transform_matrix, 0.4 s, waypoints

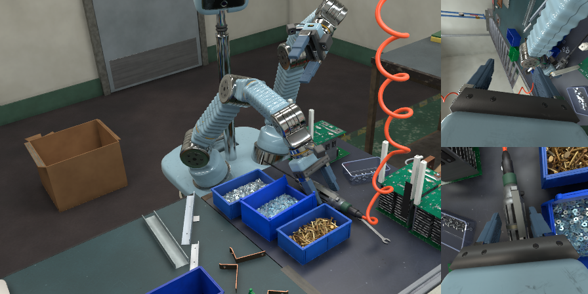R 677 -154 808, 48 17 -86, 8 -99 -15, 58. L 514 -103 1107, 35 -83 -43, -3 44 -90, 80. Camera 1436 -921 1594, -74 44 -51, 55 83 -7
right matrix: 0.871 0.081 0.485 0.677 -0.002 -0.986 0.167 -0.154 0.492 -0.146 -0.858 0.808; gripper: 0.058
left matrix: -0.936 -0.034 0.349 0.514 -0.327 0.444 -0.834 -0.103 -0.127 -0.895 -0.427 1.107; gripper: 0.080

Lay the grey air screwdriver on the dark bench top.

right matrix: 0.873 0.082 0.481 0.674 0.000 -0.986 0.167 -0.156 0.488 -0.146 -0.860 0.820
left matrix: -0.936 -0.034 0.349 0.515 -0.327 0.445 -0.834 -0.103 -0.127 -0.895 -0.428 1.107
